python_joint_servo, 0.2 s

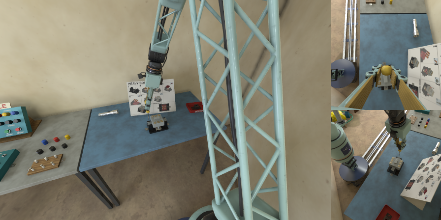R joints 1 26 110 19 42 -93, 743 60 241, 8 22 -97, 97 -22 3, 31. Torso joints 143. Base. Head -20 38. Camera 61 180 725, 74 -27 -61, -34 -94 0
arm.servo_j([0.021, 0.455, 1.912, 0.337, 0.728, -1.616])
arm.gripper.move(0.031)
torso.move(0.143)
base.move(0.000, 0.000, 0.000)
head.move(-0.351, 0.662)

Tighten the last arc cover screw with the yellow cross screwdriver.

arm.servo_j([0.004, 0.434, 1.957, 0.322, 0.639, -1.287])
arm.gripper.move(0.000)
